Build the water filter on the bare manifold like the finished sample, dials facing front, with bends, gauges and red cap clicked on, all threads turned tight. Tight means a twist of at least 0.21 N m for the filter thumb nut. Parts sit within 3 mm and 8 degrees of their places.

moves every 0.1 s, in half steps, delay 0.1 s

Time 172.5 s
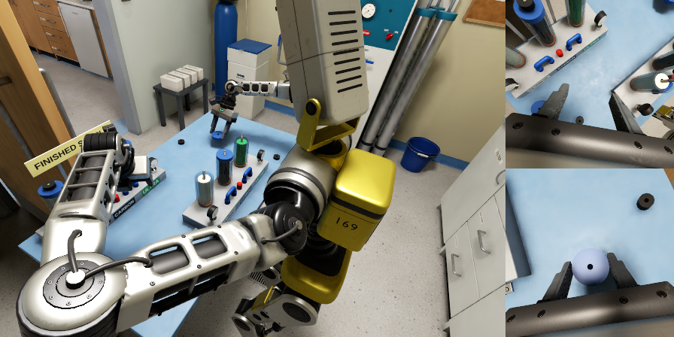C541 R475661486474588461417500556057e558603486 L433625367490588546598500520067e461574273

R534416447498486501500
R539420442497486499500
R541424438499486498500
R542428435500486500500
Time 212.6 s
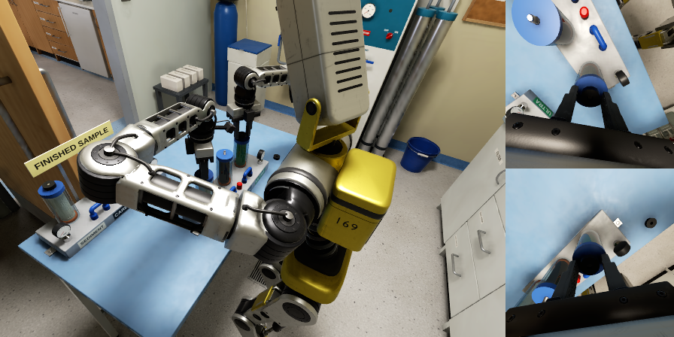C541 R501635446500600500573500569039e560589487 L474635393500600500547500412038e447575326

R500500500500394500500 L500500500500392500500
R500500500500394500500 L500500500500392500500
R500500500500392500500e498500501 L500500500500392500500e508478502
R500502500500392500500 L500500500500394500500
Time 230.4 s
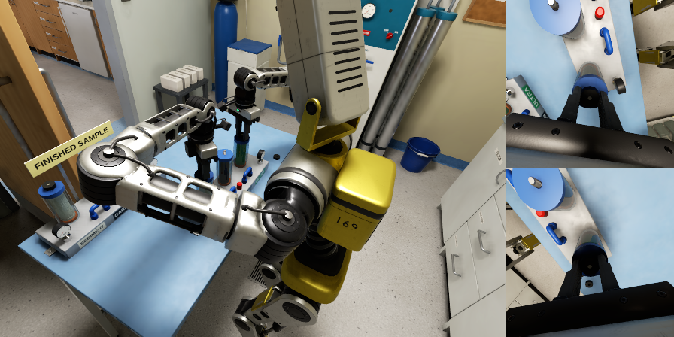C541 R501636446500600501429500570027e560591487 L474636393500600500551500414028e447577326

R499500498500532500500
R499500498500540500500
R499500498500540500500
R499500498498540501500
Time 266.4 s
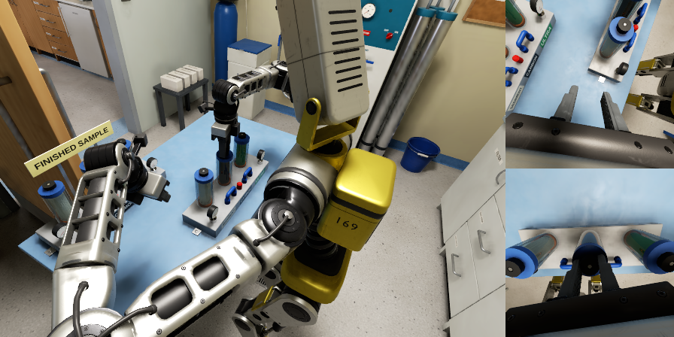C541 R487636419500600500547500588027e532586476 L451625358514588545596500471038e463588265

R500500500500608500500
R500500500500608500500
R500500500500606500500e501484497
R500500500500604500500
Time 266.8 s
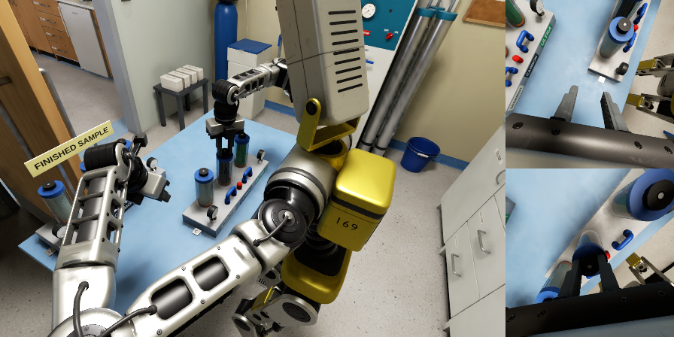C541 R487636419500600500597500526027e532584476 L451625358514588545596500471038e463588265

R500500500500590500500
R500500500500570500500
R500500500500538500500
R500500500500512500500
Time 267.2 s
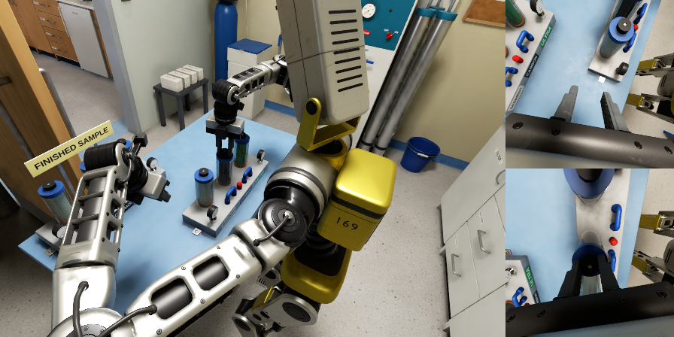C541 R487636419500600500594500467027e533582476 L451625358514588545596500471038e463588265

hold
hold
R500500500500474500511
R500500500500442500500
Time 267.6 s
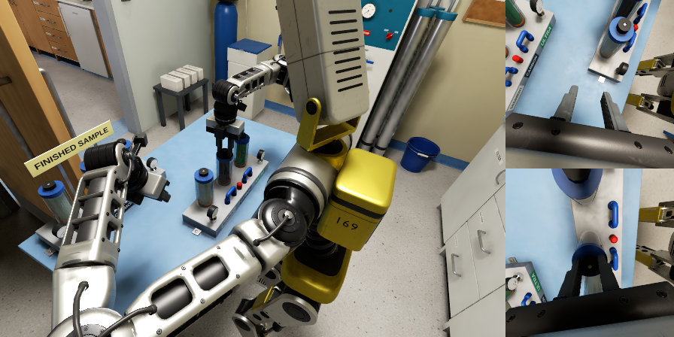C541 R487636419500600500594500467027e532582476 L451625358514588545596500471038e463588265

R500500500500418500500
R500500500500402500500
R500500500502394499500
R498500501502392499500e497504499
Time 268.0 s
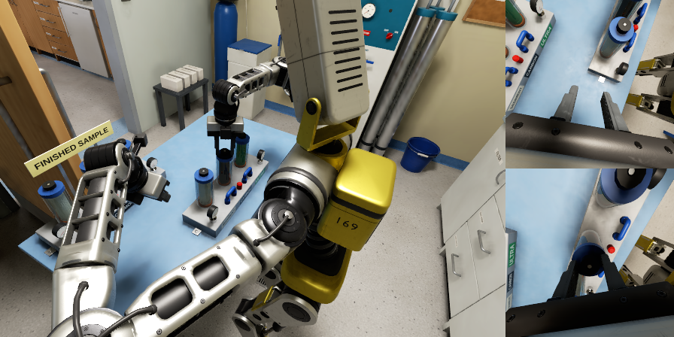C541 R487636419500600500595500531038e532585476 L451625358514588545596500471038e463588265

R500502500500392500500
R500500500500392500500
R500500500500392500500
R500500500500392500500
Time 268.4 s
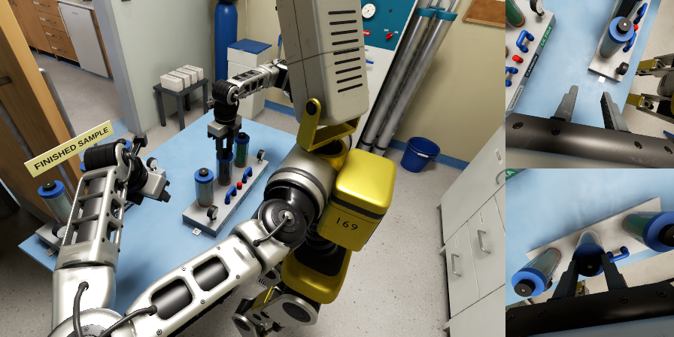C541 R487636419500600500542500591038e532587476 L451625358514588545596500471038e463588265

R500500500500392500500
R500500500500394500500
R500500500500394500500e500502500
R500500500500392500500
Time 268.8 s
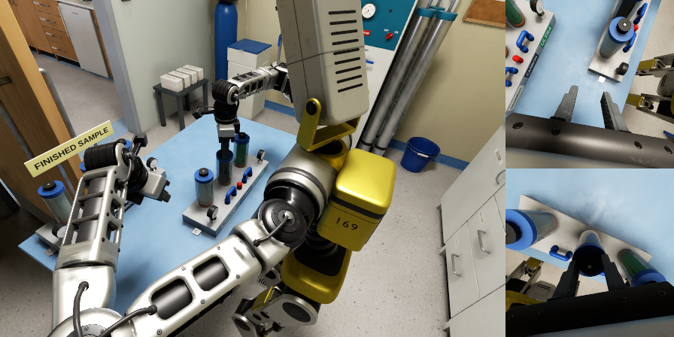C541 R487636419500600500463500593038e531589476 L451625358514588545596500471038e463588265

R500500500500392500500
R500500500500392500500
R500500500500392500500
R500500500500392500500
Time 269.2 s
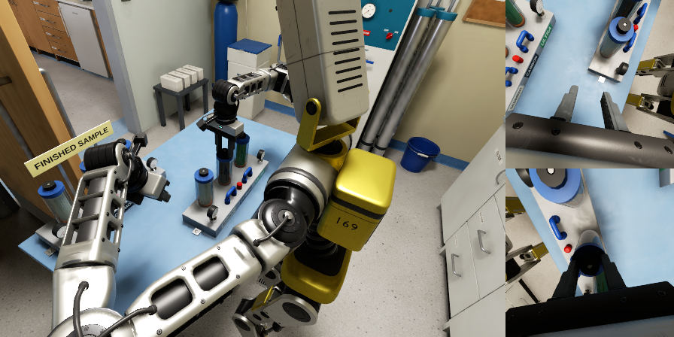C541 R487636419500600500407500536038e531591476 L451625359514588545596500471038e463588265

R500500500500392500500
R500500500500394500500e500502500
R500500500500394500500
R500500500502392499500
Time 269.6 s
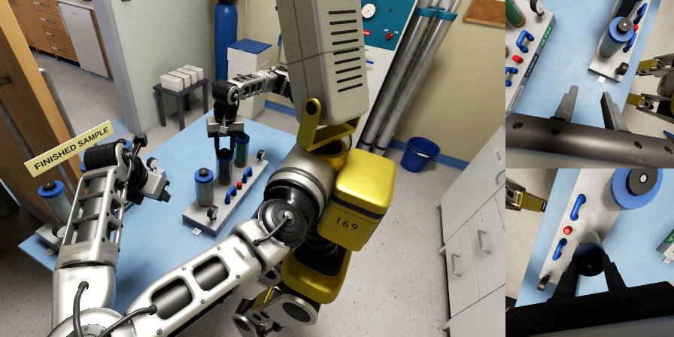C541 R487636419500600500409500458038e531592476 L451625359514588545596500471038e463588265

R500500500502392499500
R500500500500392500500
R500500500500392500500
R500500500500392500500
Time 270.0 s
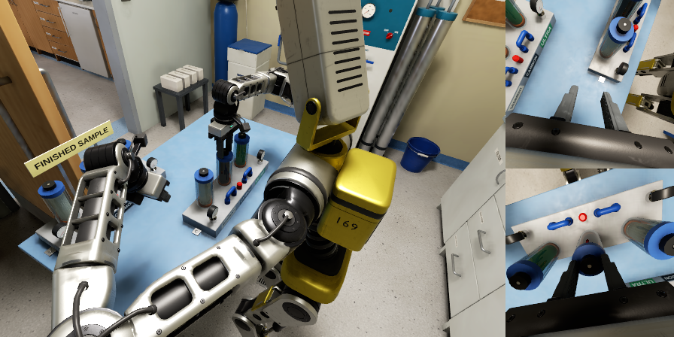C541 R487636419500600500469500405038e530594476 L451625358514588545596500471038e463588265

R500500500500392500500e499500498
R500500500500396500500
R500500500500412500500
R500500500500432500500
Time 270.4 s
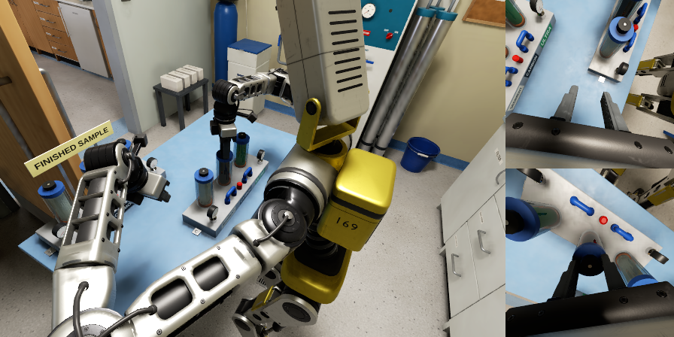C541 R487636419500600500546500411038e530595476 L451625358514588545596500471038e463588265

R500500500502460499500
hold
hold
R500502500498546501462
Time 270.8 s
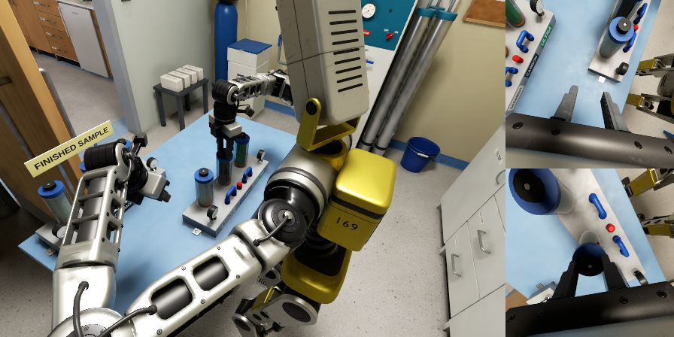C541 R487636419500600501566500425038e530595476 L451625358514588545596500471038e463588265

R500502500498592501500
R501500502500608500500
R501500502500608500500
R500500500500608500500e504486503
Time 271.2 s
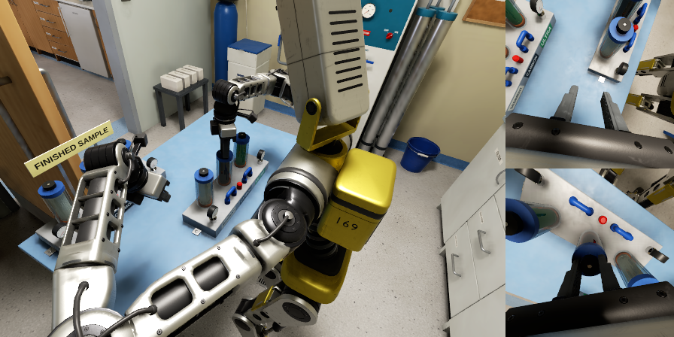C541 R487636419500600500508500400028e530594476 L451625358514588545596500471038e463588265

R500500500500608500500
R500500500500608500500
R500500500500608500500
R500500500500608500500
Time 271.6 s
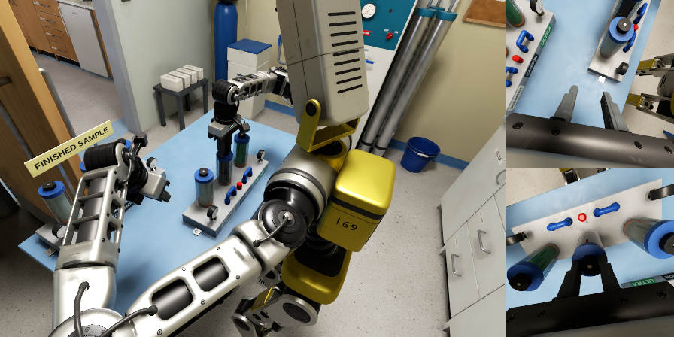C541 R487636419500600500433500426028e531592476 L451625358514588545596500471038e463589265

R500500500500610500500
R500500500500610500500
R500500500500608500500
R500502500500608500500
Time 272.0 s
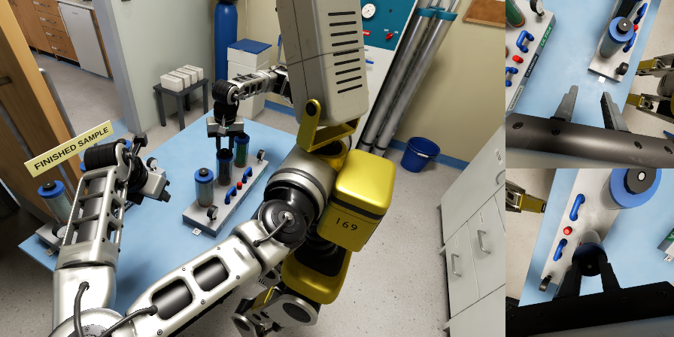C541 R487636419500600500400500499028e531591476 L451625359514588545596500471038e463589265

R500502500500608500500e504488503
R500502500500608500500
R500502500500608500500
R500502500501608502500
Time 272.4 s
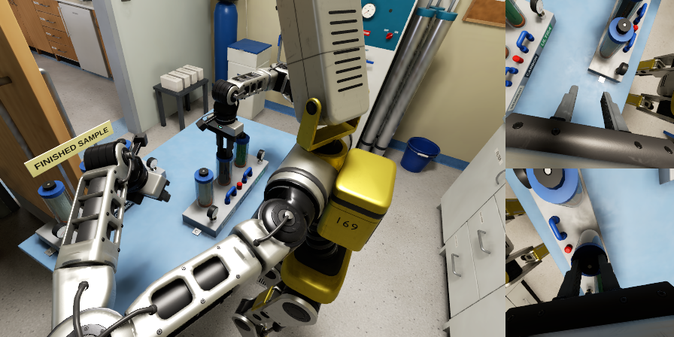C541 R487636419500600500431500572028e531589476 L451625358514588545596500471038e463588265

R498502501501604502500
R498500501500580500500
R498500501500556500500
R498500501501544502500
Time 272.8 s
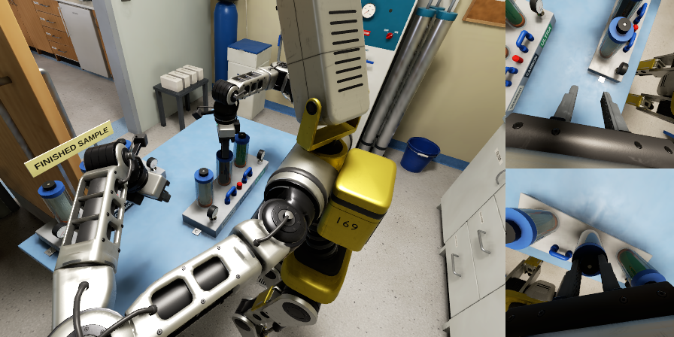C541 R487636419500600500491500600028e531588476 L451625358514588545596500471038e463588265

R498500501501540502500
R498500501500540500500e503490501
R498500501500542500500
R498500501500542500500
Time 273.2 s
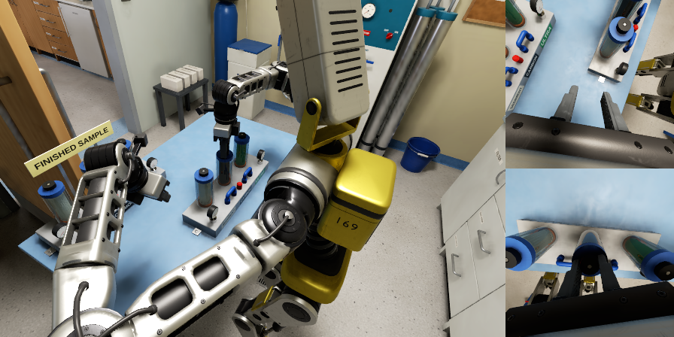C541 R487636419500600500523500597028e532587476 L451625358514588545596500471038e463588265

R498500501500540500500
R498500501500540500500
R498500501500540500500
R498500501500540500500
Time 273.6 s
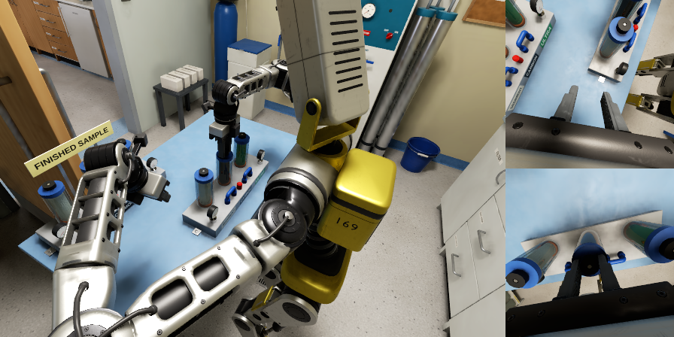C541 R487636419500600500552500586028e532586476 L451625358514588545596500471038e463588265

R498500501501542502500
R500500500501542502500
R502500499500540500500
R502500499500540500500
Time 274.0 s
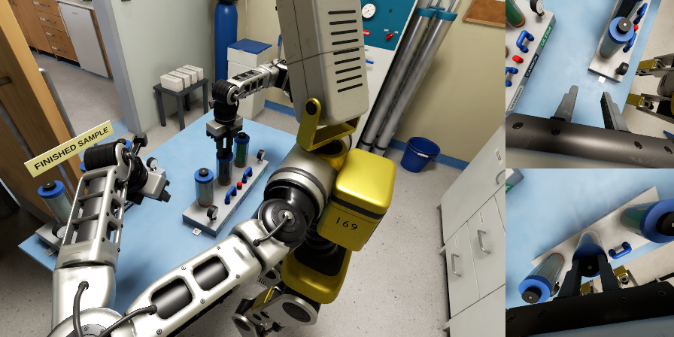C541 R487636419500600500576500566027e532585476 L451625359514588545596500471038e463588265

R500500500500540500500
R500500500500532500500
R500500500500496500500
hold
